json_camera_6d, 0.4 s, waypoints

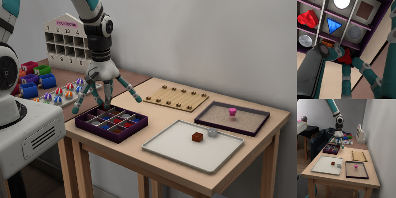R -138 12 1343, 4 91 42, -32 -38 87, 21, tips 0 -19 146, 102 -33 138, 11 14 147, -11 15 147, -102 -33 138. Camera 613, -4 -91 -42
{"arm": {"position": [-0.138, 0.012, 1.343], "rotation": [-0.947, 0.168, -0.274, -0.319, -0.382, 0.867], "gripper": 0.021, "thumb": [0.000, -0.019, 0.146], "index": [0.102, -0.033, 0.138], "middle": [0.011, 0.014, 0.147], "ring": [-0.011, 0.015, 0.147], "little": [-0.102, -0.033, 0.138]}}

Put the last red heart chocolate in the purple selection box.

{"arm": {"position": [-0.138, 0.012, 1.343], "rotation": [-0.947, 0.168, -0.275, -0.319, -0.382, 0.867], "gripper": 0.022, "thumb": [0.000, -0.020, 0.146], "index": [0.103, -0.033, 0.138], "middle": [0.011, 0.014, 0.146], "ring": [-0.011, 0.016, 0.147], "little": [-0.103, -0.033, 0.138]}}
